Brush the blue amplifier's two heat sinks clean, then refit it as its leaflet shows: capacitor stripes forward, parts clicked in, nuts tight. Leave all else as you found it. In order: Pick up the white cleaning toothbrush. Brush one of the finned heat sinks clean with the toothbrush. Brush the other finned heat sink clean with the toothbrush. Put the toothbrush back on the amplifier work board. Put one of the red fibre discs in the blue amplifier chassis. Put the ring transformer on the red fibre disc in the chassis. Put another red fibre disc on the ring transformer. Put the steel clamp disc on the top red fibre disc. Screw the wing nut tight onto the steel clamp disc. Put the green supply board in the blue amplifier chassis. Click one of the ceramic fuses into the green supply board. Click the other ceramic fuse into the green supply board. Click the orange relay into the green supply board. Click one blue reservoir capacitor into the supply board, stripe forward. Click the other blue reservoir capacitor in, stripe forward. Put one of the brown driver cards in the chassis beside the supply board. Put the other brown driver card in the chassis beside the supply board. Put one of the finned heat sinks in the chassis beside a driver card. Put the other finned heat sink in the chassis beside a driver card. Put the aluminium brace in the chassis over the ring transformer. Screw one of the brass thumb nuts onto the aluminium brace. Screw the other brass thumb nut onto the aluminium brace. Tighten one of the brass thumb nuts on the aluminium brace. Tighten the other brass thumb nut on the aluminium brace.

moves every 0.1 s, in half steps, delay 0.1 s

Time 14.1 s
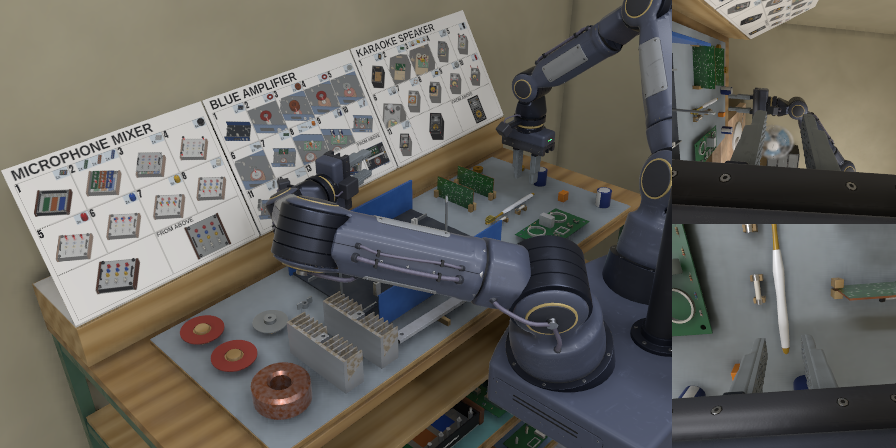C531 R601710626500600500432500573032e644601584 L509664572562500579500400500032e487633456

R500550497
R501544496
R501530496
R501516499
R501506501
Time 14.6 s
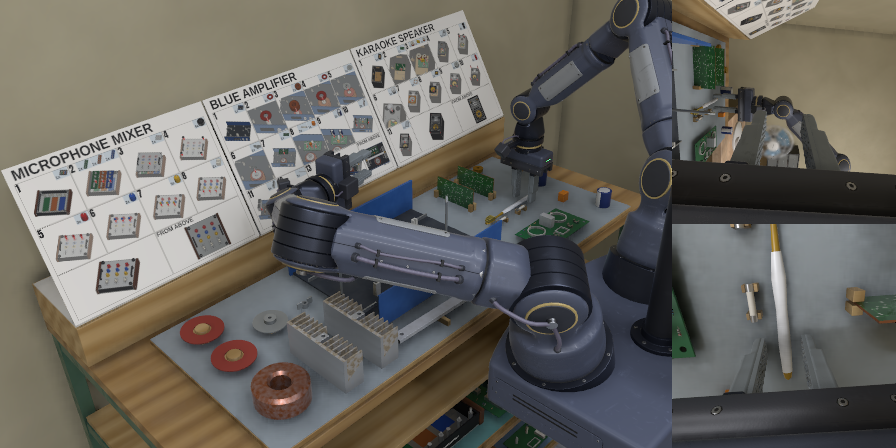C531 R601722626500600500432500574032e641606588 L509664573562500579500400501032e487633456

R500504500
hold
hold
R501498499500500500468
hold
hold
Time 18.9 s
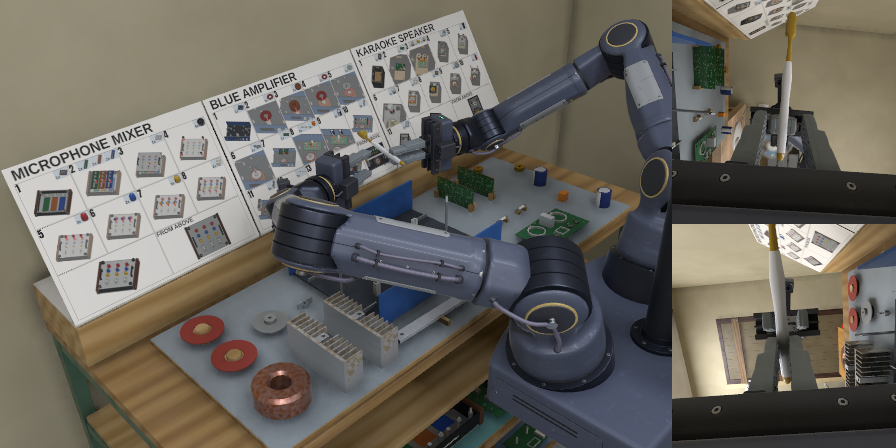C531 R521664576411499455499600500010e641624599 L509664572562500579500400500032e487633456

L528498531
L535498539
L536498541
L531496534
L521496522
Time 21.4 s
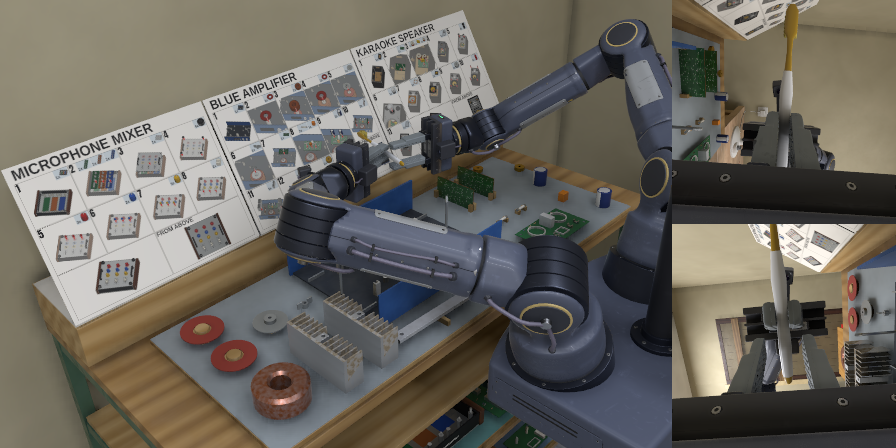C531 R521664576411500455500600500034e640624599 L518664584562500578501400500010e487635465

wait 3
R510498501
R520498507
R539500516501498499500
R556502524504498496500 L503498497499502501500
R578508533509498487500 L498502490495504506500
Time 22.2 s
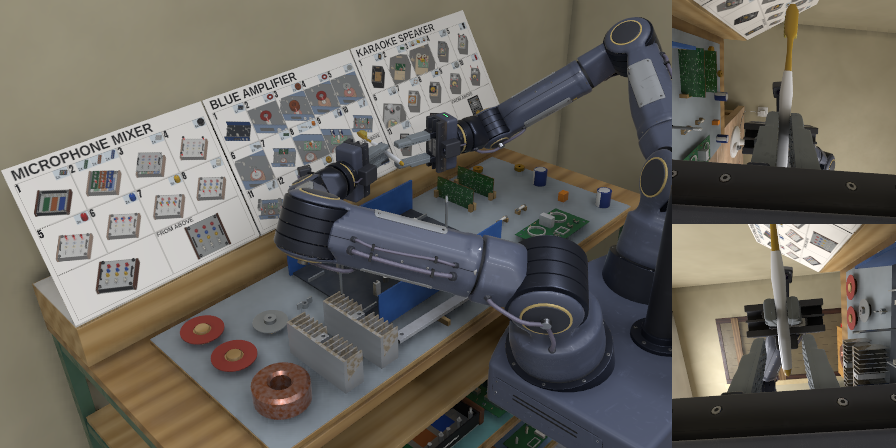C531 R525664578411500454500600500034e643623598 L518664584562500578501400500010e487635465

R595514541516496477500 L492506479491508510500
R610522546524494465500 L484512458484516521500
R621530548530492455500 L474522439479522532500
R628534549536490449500 L464528421477526541500
R631534552540490444500 L456532409477530544500
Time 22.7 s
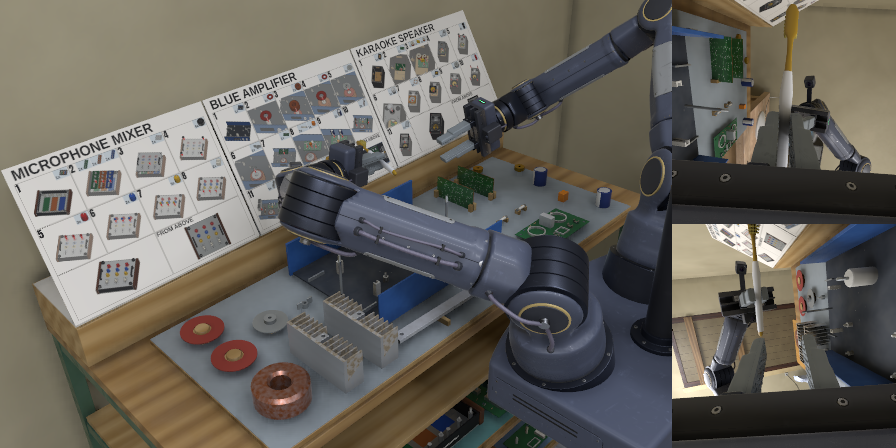C531 R550669589416530454524595517034e654605586 L515667577569518570516402510010e490625465

R636536556541490440500 L448532399478530548500
R634534554540490441500 L450532401482528546500
R637532557540490441500 L447532398485530549500
R637530557540490441500 L445532399491530549500
R639530558540492441500 L443532399495528550500
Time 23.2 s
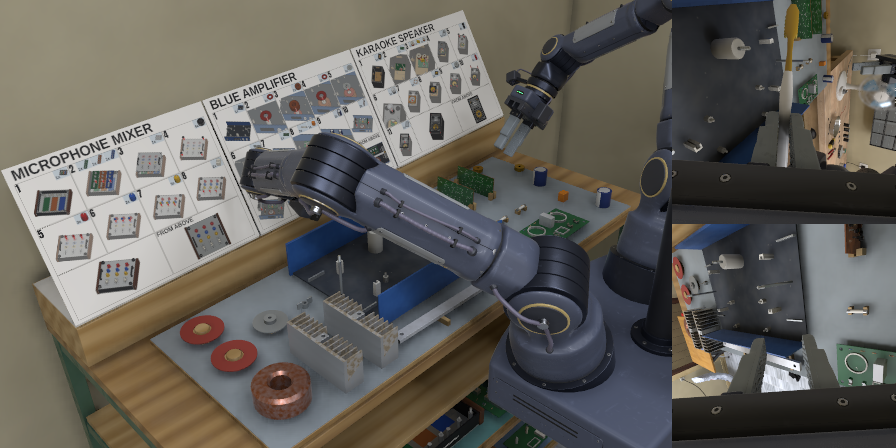C531 R585679604448579468562561549034e656590570 L502676552567558546558420516010e497612460

R635526557538492443500 L443532399498528550500
R614520550533492452500 L444530404501528550500
R594514542528492460500 L441530404504528549500
R564508528520494472500 L443530405509528546500
R542506516512496481500 L440530405514528547500
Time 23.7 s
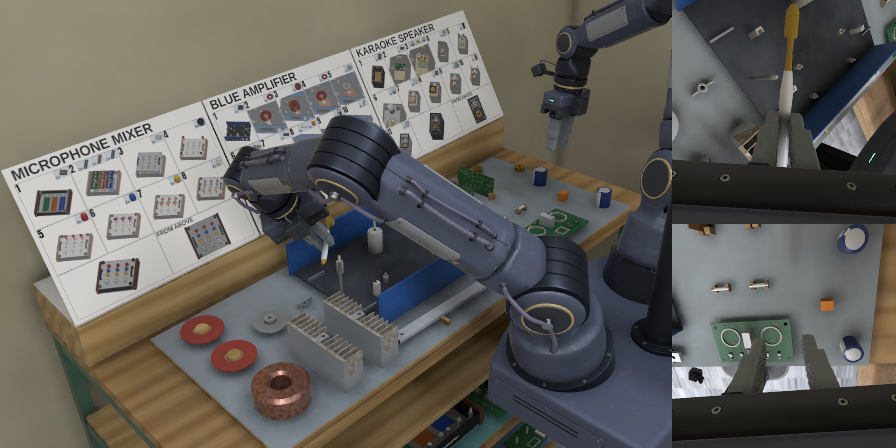C531 R617685618491599494575511565034e656585563 L487684526544584532589454498010e503603450

R520502507507498490500 L442530407517526547500e527482435
L442528409519528544500
L445528409519532536500
L446532408515534525500
L456532417509536511500
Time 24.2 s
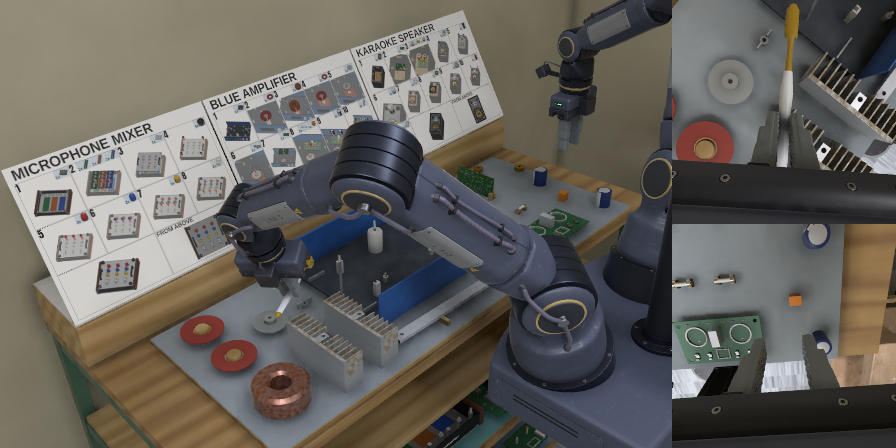C531 R622686620500600500574500567034e655585563 L471693502518591537595494469010e509599433

L464532427504536504500
L478526450500526503500
R503500500 L490520472499514501500
L498510487
L500502494500502500500
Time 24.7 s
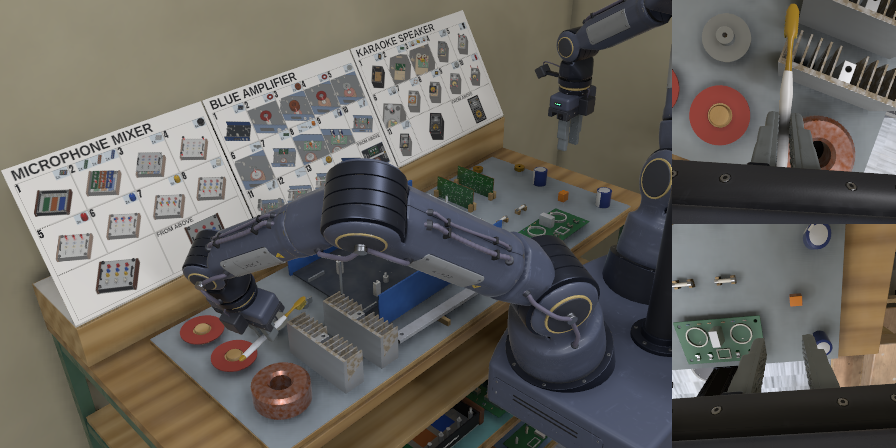C531 R622686620500600500574500567034e655585563 L463700486522590536585500447010e505607427

hold
hold
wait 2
L501498501
hold
L501498501
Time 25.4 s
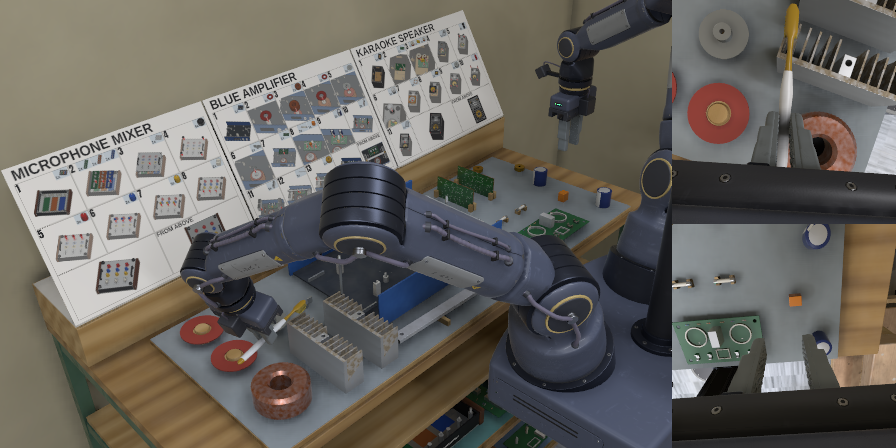C531 R622686620500600500574500567034e655585563 L462701485523591536584500445010e505608427

hold
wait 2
L500504500
L500510503
L501516501
L505516494
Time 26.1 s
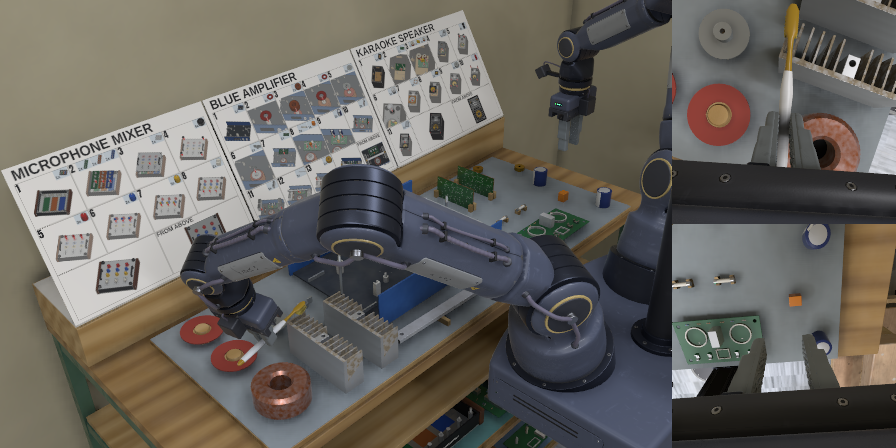C531 R622686620500600500574500567034e655585563 L462702486523591536584500445010e504608427

L523512475
L540506456
L554500441
L559500435
L560498433499502499500
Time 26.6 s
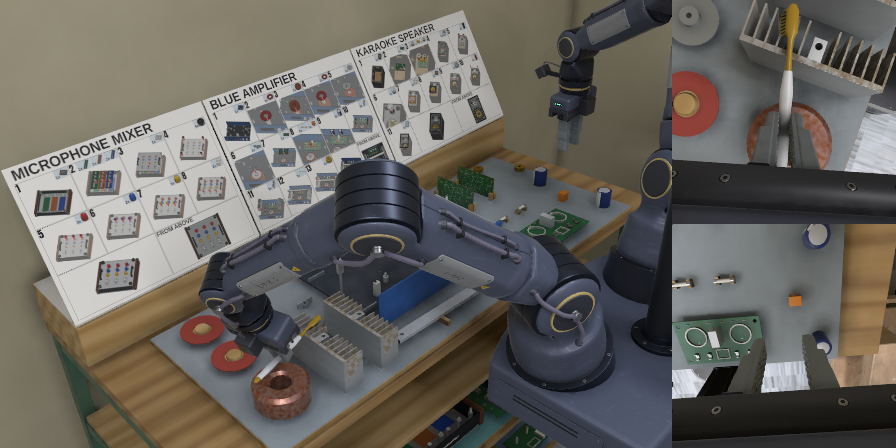C531 R622686620500600500574500567034e655585563 L470705476523590536584501446010e509605423

L558500433
L559500432
L555500436
L529498456
L496500480
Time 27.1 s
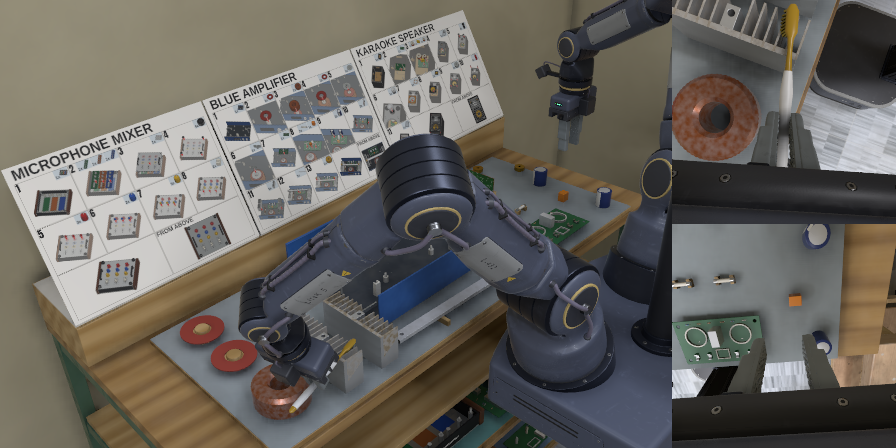C531 R622686620500600500574500567034e655585563 L485705460523590536584500446010e521597417

L464500513
L445500540
L439500558
L442500564
L442500567
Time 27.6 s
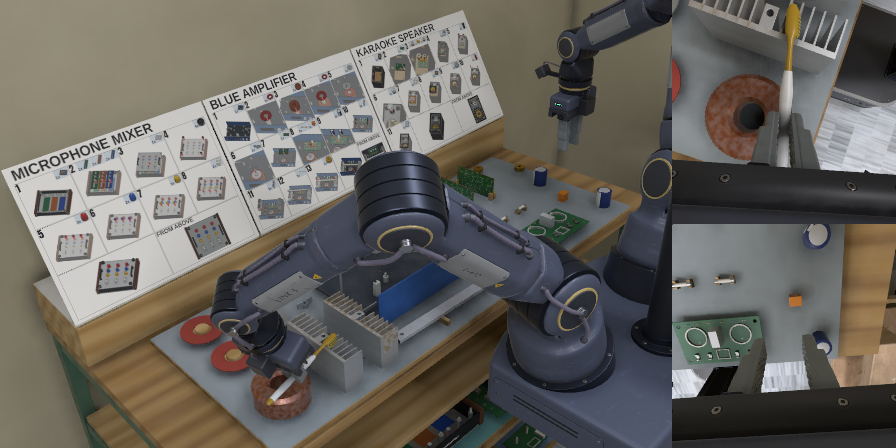C531 R622686620500600500574500567034e655585563 L474705467525590535583499444010e515601419

L444500565
L445500564
L453500558
L487500532
L526498502e512490492
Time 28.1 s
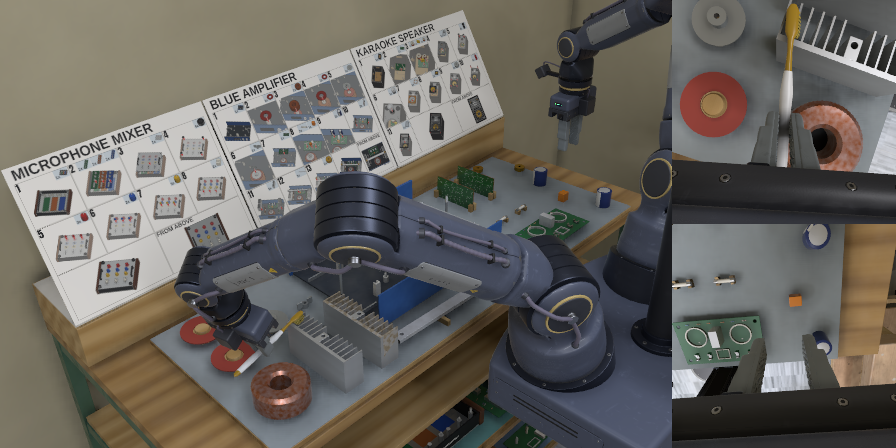C531 R622686620500600500574500567034e655585563 L461705483524590535583499445010e503610426

L551498471e534472474
L561498447
L562498437
L560500433
L560500430
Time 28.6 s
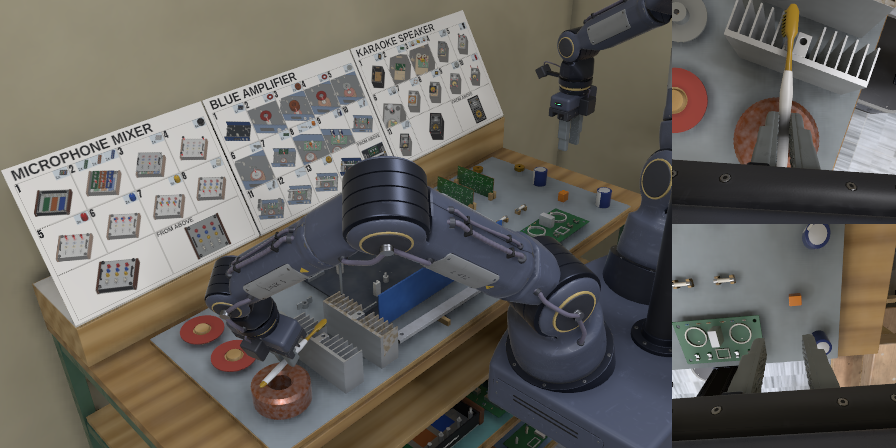C531 R622686620500600500574500567034e655585563 L473705474523590536584500446010e511604421

L559500432
L552500439
L537500450
L502500477
L465500509
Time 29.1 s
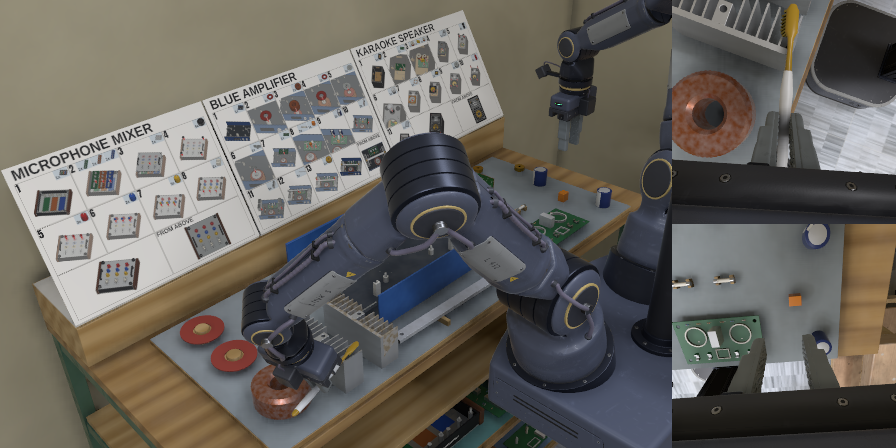C531 R622686620500600500574500567034e655585563 L485705459523590536584500446010e522596417

L444500538
L441500557
L441500565
L444500565
L444500565
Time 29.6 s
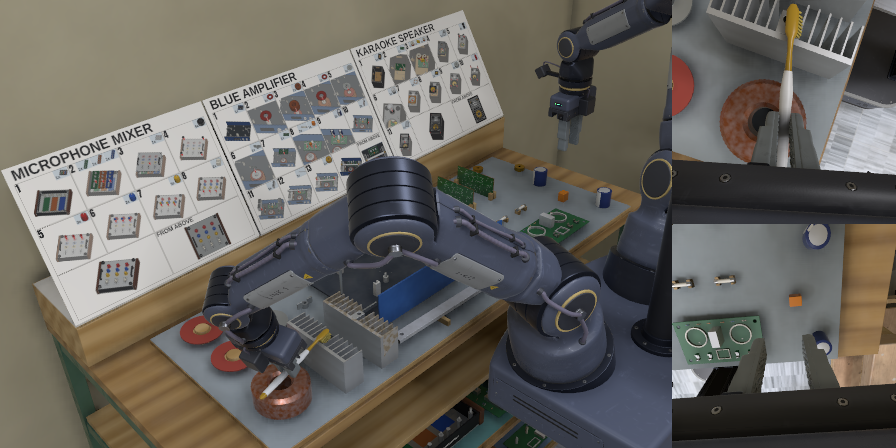C531 R622686620500600500574500567034e655585563 L472705469525590535583499444010e512603419

L446500562
L460498553
L478500539
L515500508
L548500474
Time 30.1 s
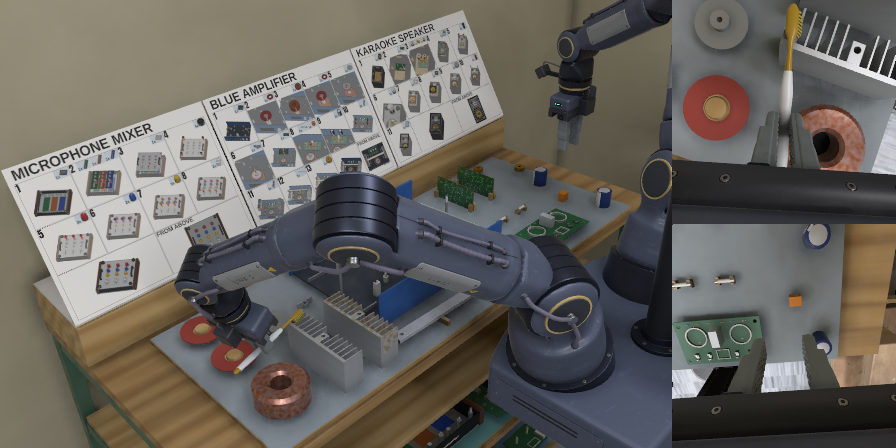C531 R622686620500600500574500567034e655585563 L460705484524590536583499445010e502611427

L564498447
L563498436e546466467
L562500432e548468468
L562500432
L562500432
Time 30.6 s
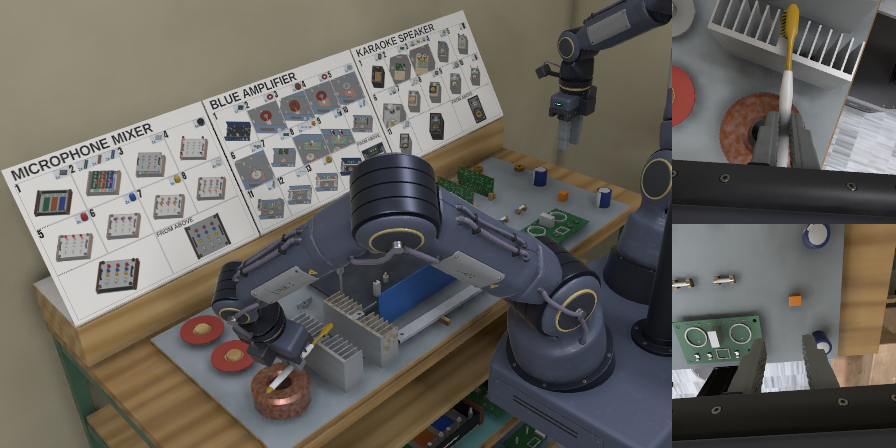C531 R622686620500600500574500567034e655585563 L476705470523590536584500446010e513602420

L558500436
L547500445
L536500460
L521500476
hold
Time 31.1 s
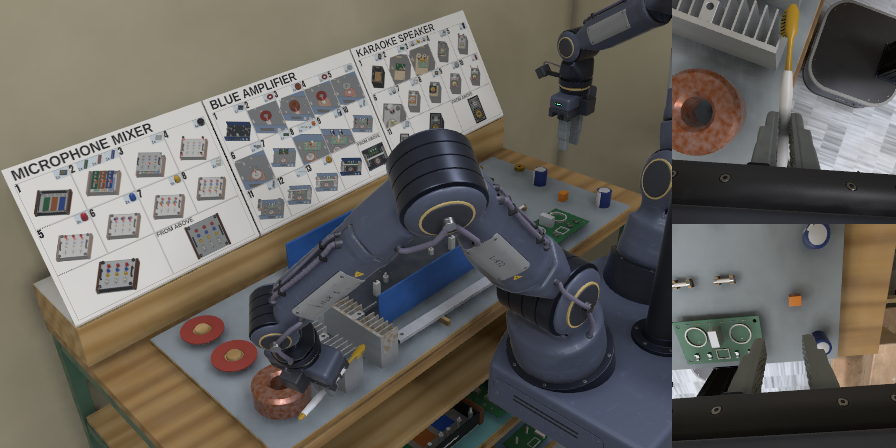C531 R622686620500600500574500567034e655585563 L487705457523590536584500445010e524595417

L501498499
hold
hold
hold
L501490499
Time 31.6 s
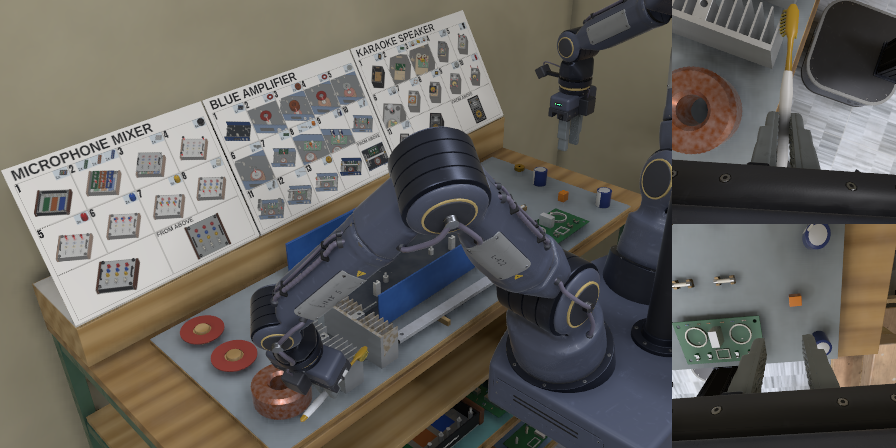C531 R622686620500600500574500567034e655585563 L488705456524590536584500445010e525595417

L503478500
L515472508499494501500
L529472518494488503500
L550474534493480505500
L565478545493476505500
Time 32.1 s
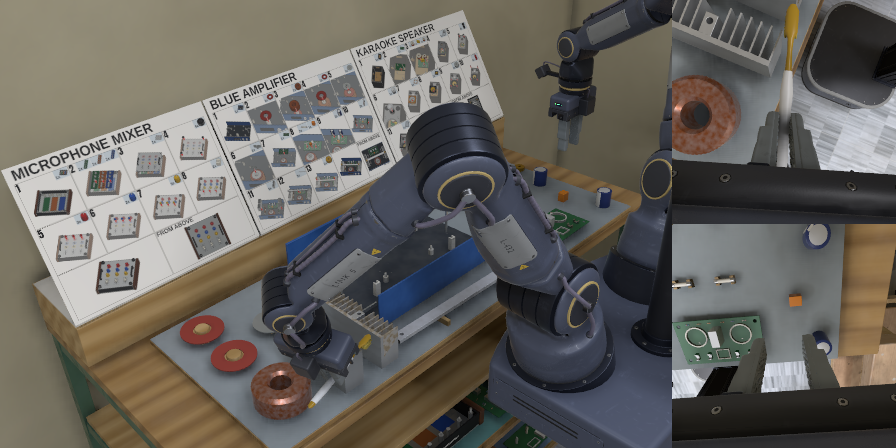C531 R622686620500600500574500567034e655585563 L491700458521591535586500449010e530590420

L566486546493476505500
L559494540492478503500
L539502525493484502500
L522506514497490500500
L509506505500496500500
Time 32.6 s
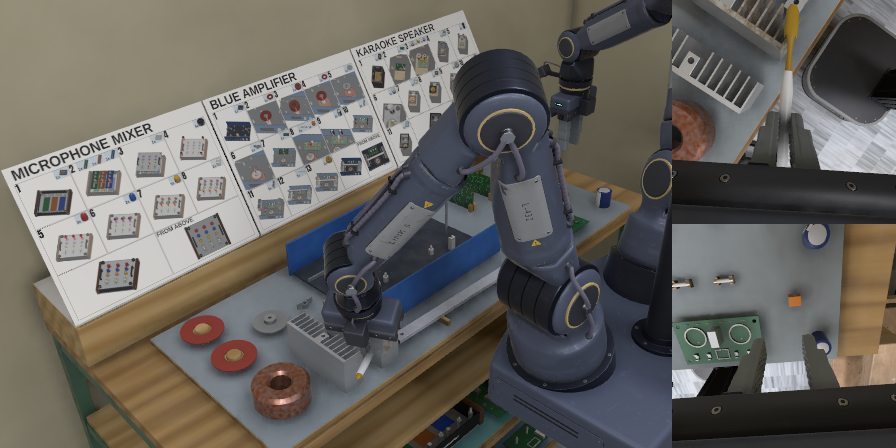C531 R622686620500600500574500567034e655585563 L506697469511595531595500468010e543580431

hold
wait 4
L501500496
hold
hold
hold
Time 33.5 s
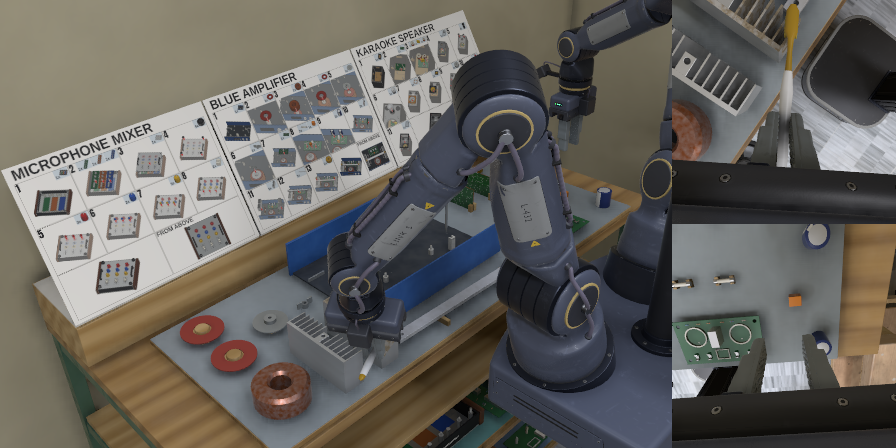C531 R622686620500600500574500567034e655585563 L506698470510594531595500468010e542580431

L503504497
L504510496
L504516498
L499518504
L481512521
L462506542
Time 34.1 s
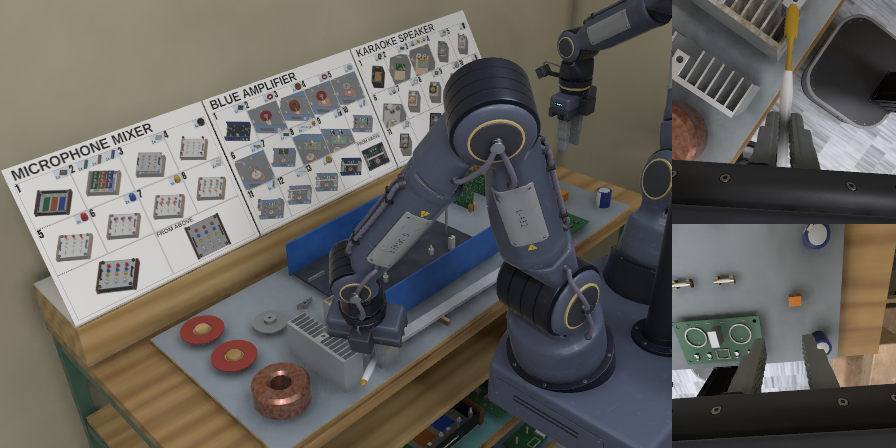C531 R622686620500600500574500567034e655585563 L507701470511594531595500468010e539582429

L449502556
L445500561
L442500564
L441500565e438536509
L441500565e441536514
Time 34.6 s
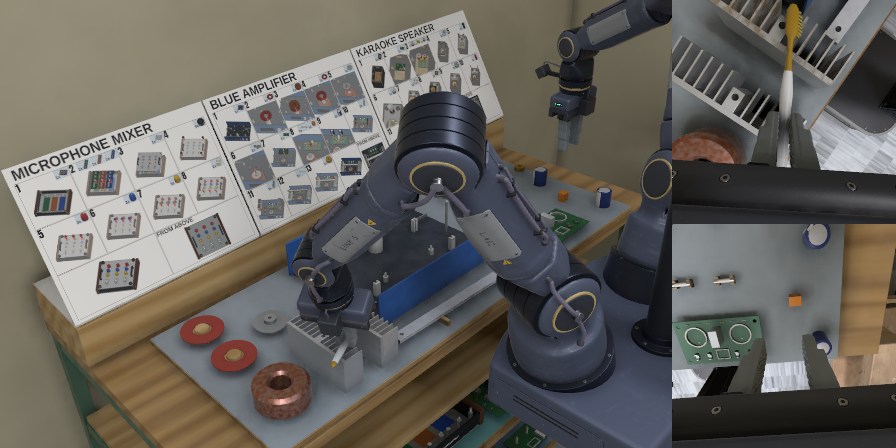C531 R622686620500600500574500567034e655585563 L494702484511594531595499468010e525590427

L445500558e449532521
L461500532e468520514
L481500497
L512500460
L536500436499498501500
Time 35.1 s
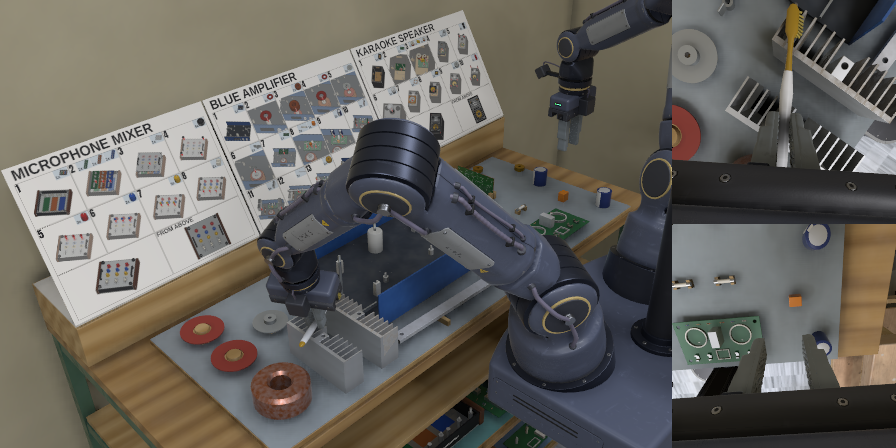C531 R622686620500600500574500567034e655585563 L483702495511594532595499468010e514597429

L553500427
L559500429
L562500432
L560500433
L560500433
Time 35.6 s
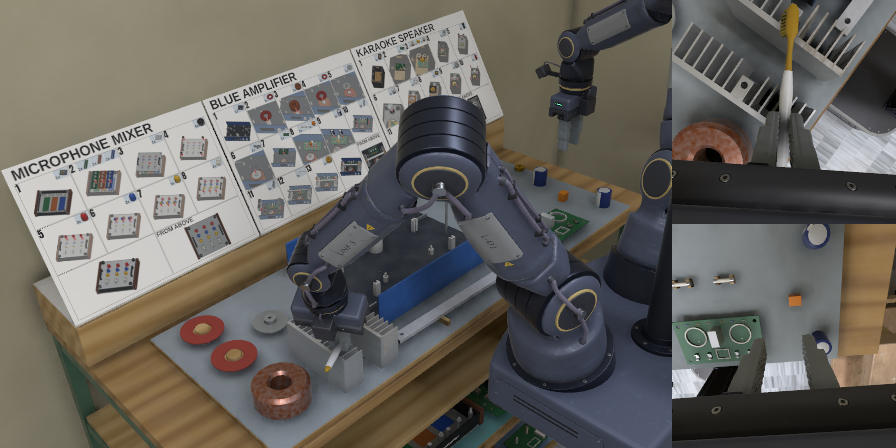C531 R622686620500600500574500567034e655585563 L494702478510594532595501469010e528588425

L555500442
L533500481
L509500519
L480500549
L456500563
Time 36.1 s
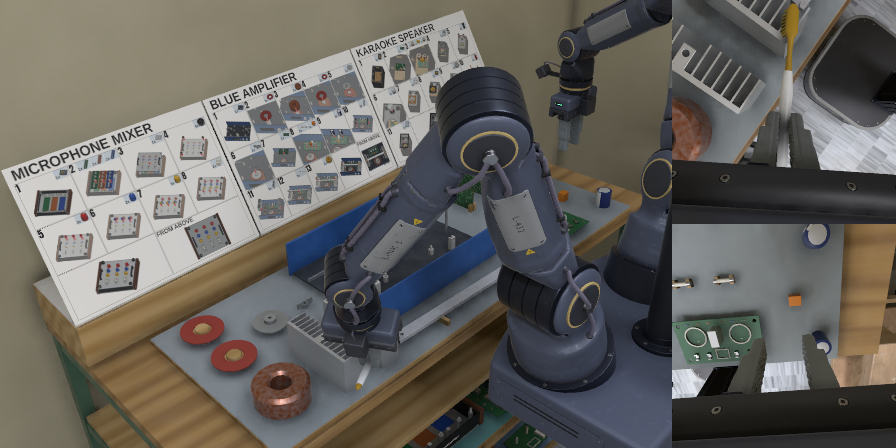C531 R622686620500600500574500567034e655585563 L505702470510594532595500469010e537583427

L445500566
L441500568
L441500565
L444500562
L447500555
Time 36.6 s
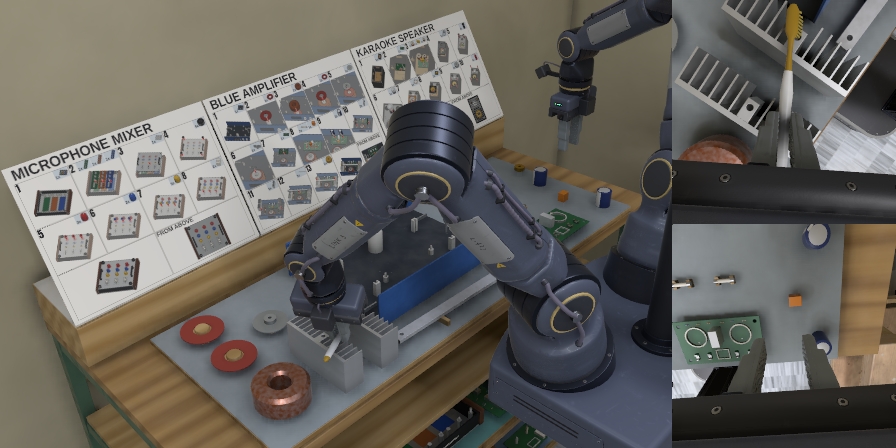C531 R622686620500600500574500567034e655585563 L491702487511594531595499468010e521592427

L455500540e461528513
L479500502
L507500460
L535498435
L552498431
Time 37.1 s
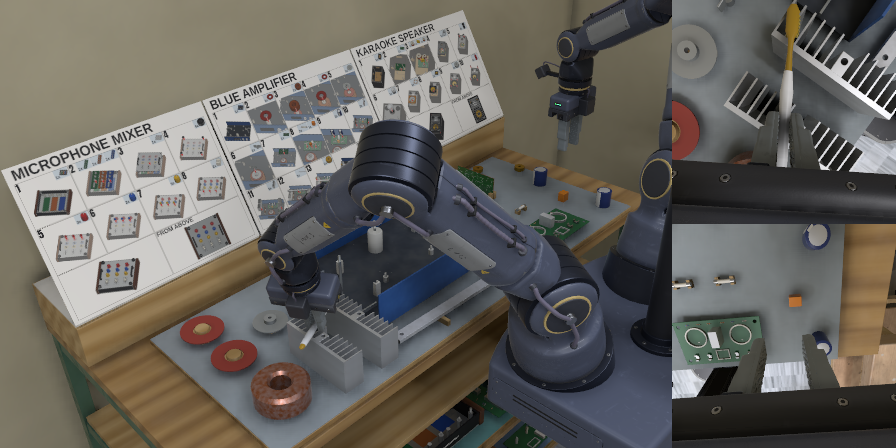C531 R622686620500600500574500567034e655585563 L483702492511594532595500469010e516596428

L560500430
L560500433
L560500433
L559500435
L551500449
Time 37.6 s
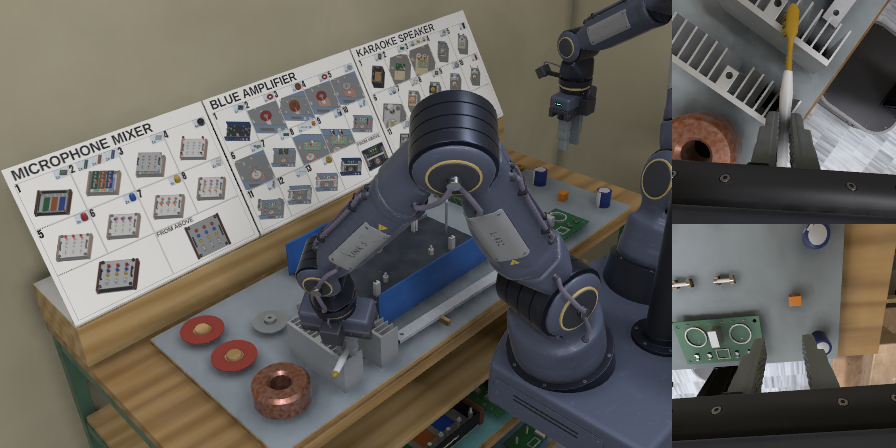C531 R622686620500600500574500567034e655585563 L497702475510594532595500469010e531587425

L538500470
L510500509
L482500546
L459500566
L447500568
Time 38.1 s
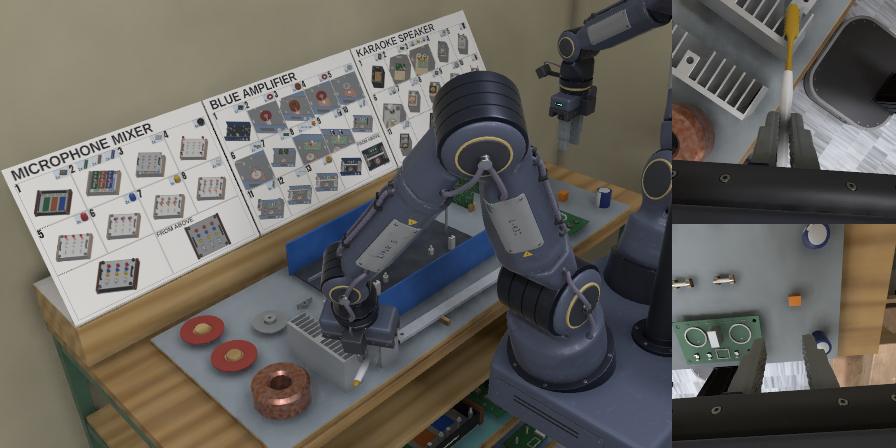C531 R623686620500600500574500567034e655585563 L503702472511594531595500468010e535585426

L441500565
L442500564
L442500564
L442500564e442538520
L452500553
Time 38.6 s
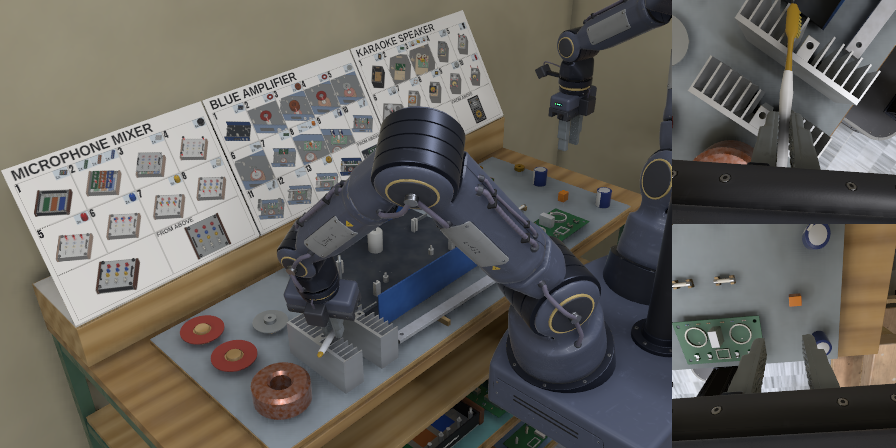C531 R622686620500600500574500567034e655585563 L490702488511594531595499468010e519594427

L466500537
L483500519
L495500506
hold
hold
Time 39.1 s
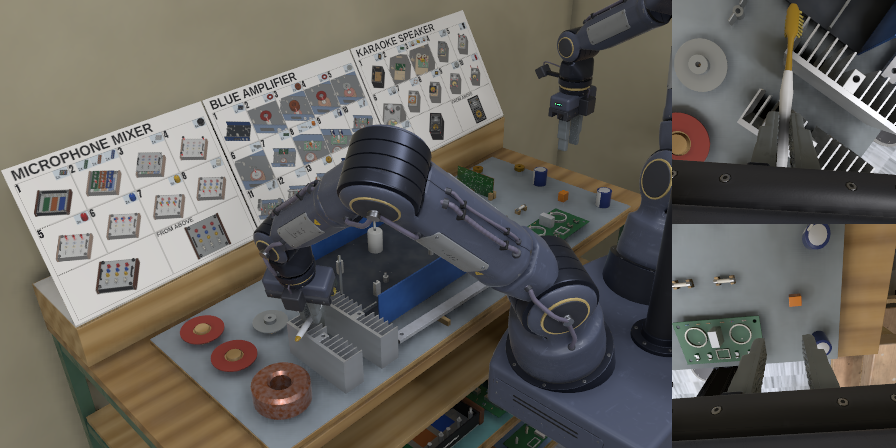C531 R622686620500600500574500567034e655585563 L480702499511594531595500469010e511599431

hold
hold
hold
hold
hold
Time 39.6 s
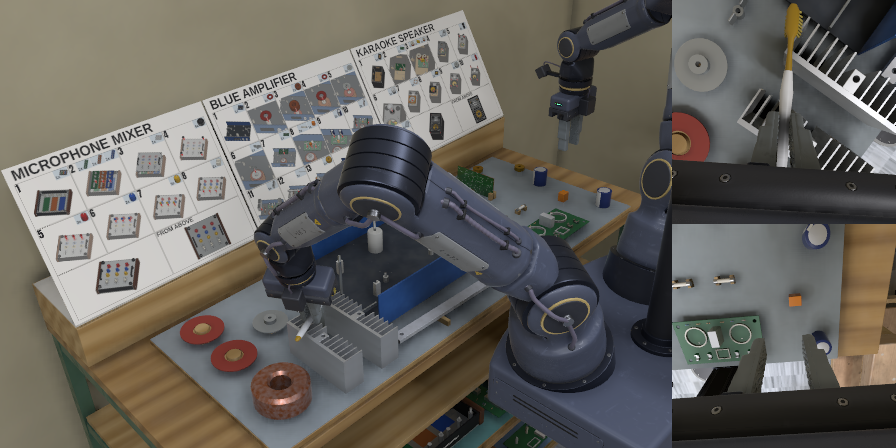C531 R622686620500600500574500567034e655585563 L480702499510594531595500469010e511599431

hold
hold
hold
hold
hold
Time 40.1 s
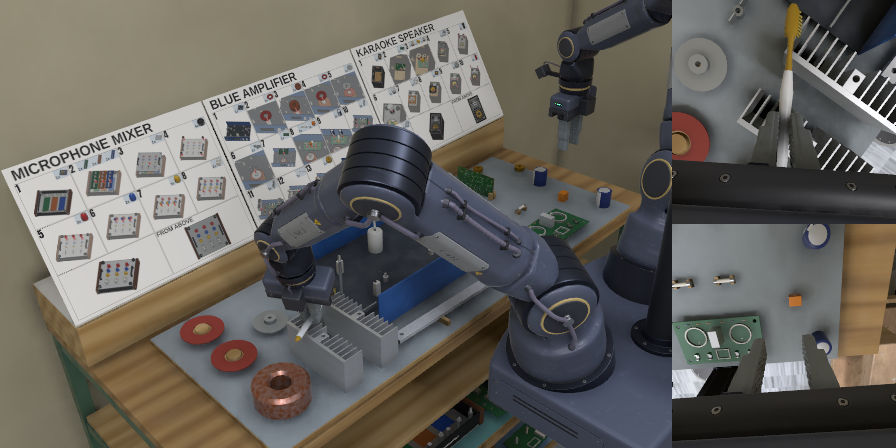C531 R622686620500600500574500567034e655585563 L480702499510594531595500469010e511599431

hold
hold
hold
hold
hold
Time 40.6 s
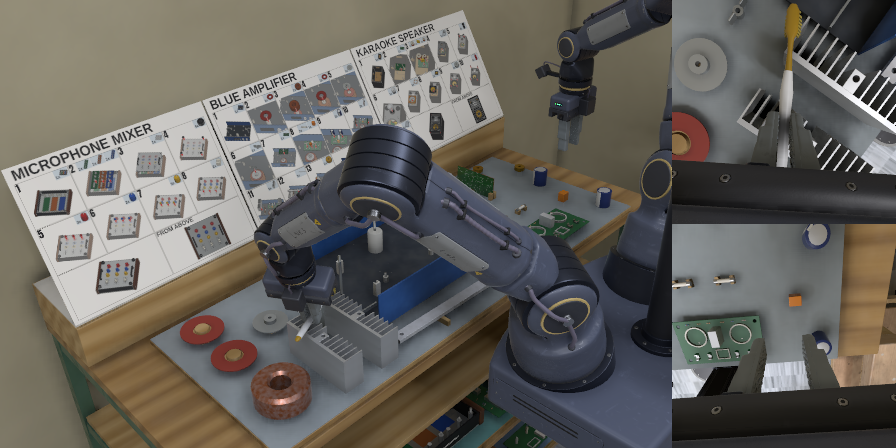C531 R622686620500600500574500567034e655585563 L480702499510594531595500469010e511599431

hold
hold
hold
hold
hold
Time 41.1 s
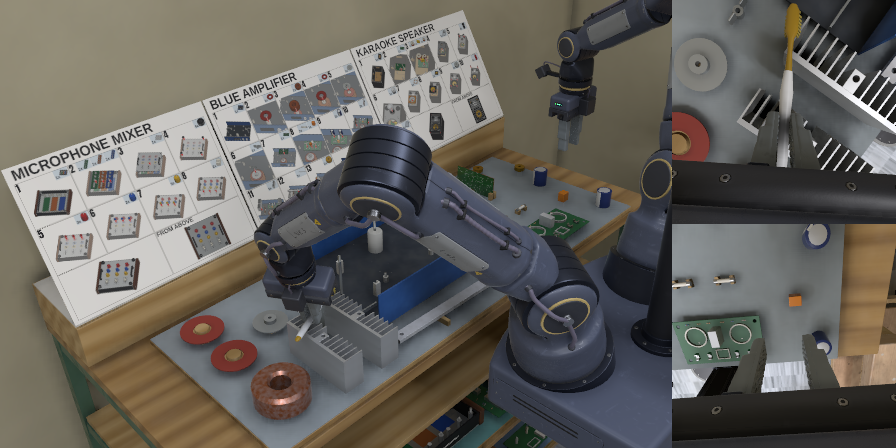C531 R622686620500600500574500567034e655585563 L480702499510594531595500469010e511599431

hold
hold
hold
hold
hold
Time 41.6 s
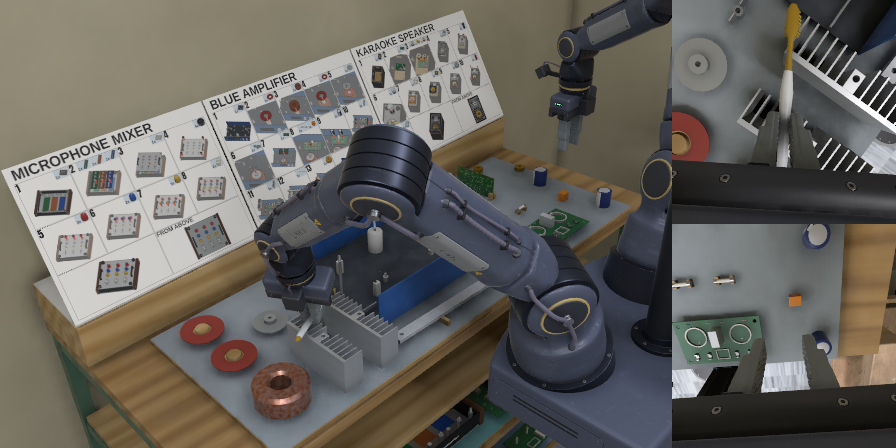C531 R622686620500600500574500567034e655585563 L480702499510594531595500469010e511599431

hold
hold
hold
hold
L501486499
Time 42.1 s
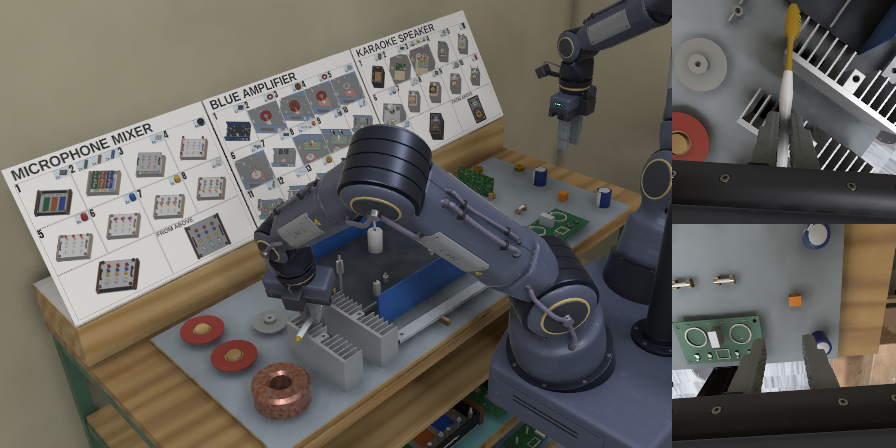C531 R622686620500600500574500567034e655585563 L480702499510594531595500469010e511599431

L503472503499498499500
L512458516492492488500
R500498497 L523452537487484475500
R491498495496502504500 L534452561484476464500
R478496488491502510500 L542456576484472456500
